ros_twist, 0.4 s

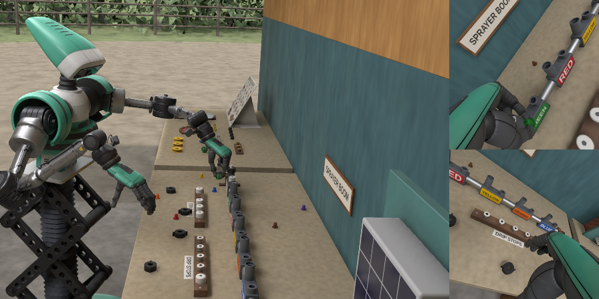R 450 -443 1029, 0 0 -100, 100 1 0, 96, tips 15 -12 123, 21 106 124, 4 106 125, -13 107 122, -28 104 102. L 608 43 984, 0 1 -100, -97 25 0, 2, tips 15 -34 124, 16 -58 126, 7 -44 64, -10 -42 58, -22 -41 52. Base. Camera 962 -1809 1632, -17 94 -28, 98 19 4

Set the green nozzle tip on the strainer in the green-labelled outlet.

right_twist: {linear: {x: 0.000, y: 0.000, z: 0.000}, angular: {x: 0.00, y: 0.00, z: 0.00}}
right_gripper: {position: 0.096}
right_thumb: {thumb_x: 0.000, thumb_y: 0.000, thumb_z: 0.000}
right_index: {index_x: 0.000, index_y: 0.000, index_z: 0.000}
right_middle: {middle_x: 0.000, middle_y: 0.000, middle_z: 0.000}
right_ring: {ring_x: 0.000, ring_y: 0.000, ring_z: 0.000}
right_little: {little_x: 0.000, little_y: 0.000, little_z: 0.000}
left_twist: {linear: {x: 0.113, y: 0.097, z: -0.003}, angular: {x: -0.01, y: 0.01, z: 0.10}}
left_gripper: {position: 0.000}
left_thumb: {thumb_x: 0.000, thumb_y: 0.000, thumb_z: 0.000}
left_index: {index_x: 0.000, index_y: 0.000, index_z: 0.000}
left_middle: {middle_x: 0.000, middle_y: 0.000, middle_z: 0.000}
left_ring: {ring_x: 0.000, ring_y: 0.000, ring_z: 0.000}
left_little: {little_x: 0.000, little_y: 0.000, little_z: 0.000}
cmd_vel: {linear: {x: 0.000, y: 0.000}, angular: {z: 0.000}}
